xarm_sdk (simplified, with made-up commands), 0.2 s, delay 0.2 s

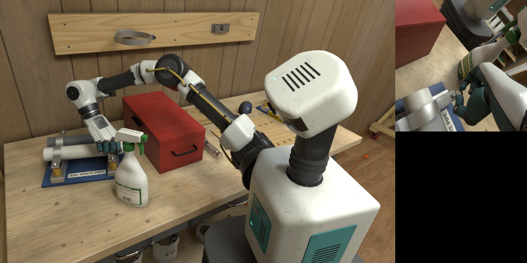R 424 -438 102, 0 0 -100, -62 79 0, 4, tips 18 33 107, 18 58 108, 7 44 67, -10 41 60, -21 40 54. Base. Camera 347 322 666, -24 -81 -53, -97 23 8
arm.set_servo_cartesian([424.3, -438.4, 102.2, 179.9, -0.2, -142.0])
arm.set_gripper_position(31)
arm.move_thumb(17.8, 32.8, 106.8)
arm.move_index(18.4, 58.4, 108.1)
arm.move_middle(6.7, 44.3, 67.4)
arm.move_ring(-9.8, 41.2, 60.2)
arm.move_little(-21.4, 40.2, 54.4)
base.move(0.0, 0.0, 0.0)

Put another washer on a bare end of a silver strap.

arm.set_servo_cartesian([424.7, -438.1, 98.1, 180.1, -0.1, -142.1])
arm.set_gripper_position(2)
arm.move_thumb(17.8, 35.3, 105.3)
arm.move_index(18.5, 54.6, 105.9)
arm.move_middle(6.7, 44.3, 66.9)
arm.move_ring(-9.8, 41.9, 60.2)
arm.move_little(-21.2, 40.2, 54.5)
